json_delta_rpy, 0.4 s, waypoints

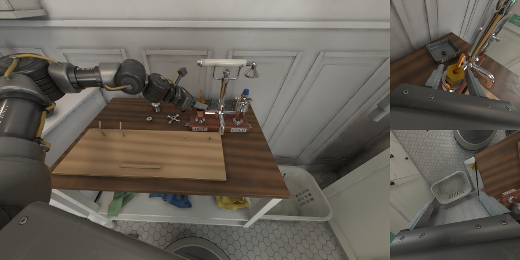R 472 -360 271, 0 0 -100, 0 100 0, 110. L 623 138 129, 60 -60 -54, -71 -71 0, 53. Base. Head 16 44. Camera 129 23 459, 69 20 -70, 28 -96 0

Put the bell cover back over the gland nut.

{"right": {"position": {"x": 0.0, "y": -0.2, "z": -0.1}}, "left": {"position": {"x": 0.5, "y": 0.3, "z": 16.0}, "rotation": {"roll": 0.0, "pitch": 0.0, "yaw": -0.7}}, "base": {"forward": 0.1, "left": 0.0, "turn_left": 0.0}}
